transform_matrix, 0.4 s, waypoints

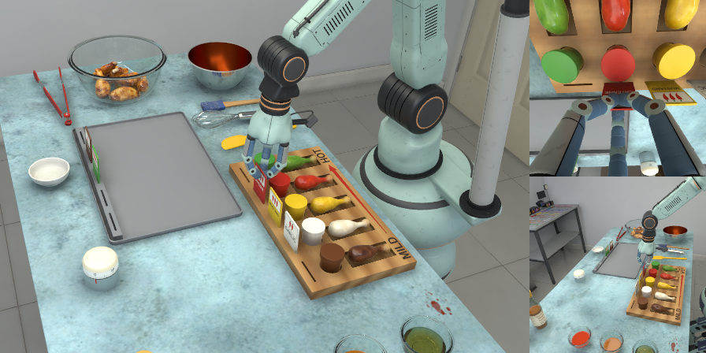R 352 45 86, 9 1 -100, 53 85 6, 0, tips 0 -5 147, 6 4 146, -9 6 147. Base. Camera 822 978 871, -36 -71 -61, -91 41 7
matrix: -0.843 0.529 0.094 0.352 0.532 0.847 0.007 0.045 -0.076 0.056 -0.996 0.086; gripper: 0.000; thumb: 0.000 -0.005 0.147; index: 0.006 0.004 0.146; middle: -0.009 0.006 0.147
base: 0.000 0.000 0.000

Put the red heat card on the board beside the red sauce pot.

matrix: -0.843 0.529 0.094 0.352 0.532 0.847 0.007 0.044 -0.076 0.056 -0.996 0.081; gripper: 0.004; thumb: 0.000 -0.009 0.147; index: 0.009 0.006 0.146; middle: -0.012 0.008 0.147
